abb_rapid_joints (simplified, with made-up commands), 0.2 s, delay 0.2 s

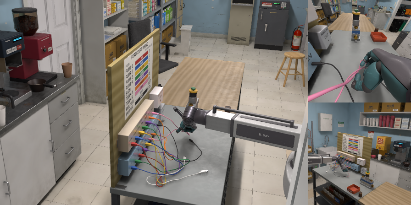R joints 16 87 109 -40 -68 118, 683 -294 67, 49 -14 -86, -39 -92 -7, 11, tips 17 26 104, 18 68 105, 7 36 87, -8 31 78, -18 32 70. Torso joints 628. Base. Camera 354 1509 1028, 24 -89 -40, -96 -27 2
MoveAbsJ [15.6,87.1,108.8,-40.3,-68.4,117.7], v10, fine, tool0;
g_MoveTo 11.0;
Set_thumb [17.5,26.0,104.0];
Set_index [17.8,68.1,105.5];
Set_middle [6.5,35.9,87.0];
Set_ring [-8.3,31.5,78.1];
Set_little [-18.0,32.2,70.2];
Set_torso [628.1];
Set_base [0.0,0.0,0.0];

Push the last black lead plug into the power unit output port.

MoveAbsJ [14.2,86.4,101.8,-40.0,-84.1,129.0], v150, fine, tool0;
g_MoveTo 10.2;
Set_thumb [17.5,27.0,104.0];
Set_index [17.7,68.1,105.5];
Set_middle [6.5,35.7,87.1];
Set_ring [-8.4,31.8,77.9];
Set_little [-17.5,32.7,70.4];
